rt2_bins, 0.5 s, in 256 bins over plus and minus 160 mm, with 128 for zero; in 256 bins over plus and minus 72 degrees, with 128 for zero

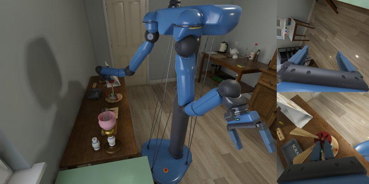R 416 -618 1025, -42 -47 -77, -75 66 1, 15. L 68 648 1229, -2 68 -73, 17 -72 -67, 94. Base. Camera 551 825 1668, -27 -82 -50, -94 33 -5

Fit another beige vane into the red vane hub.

0 136 141 152 128 128 134 158 128 128 128 128 128 128 0 128 128 128
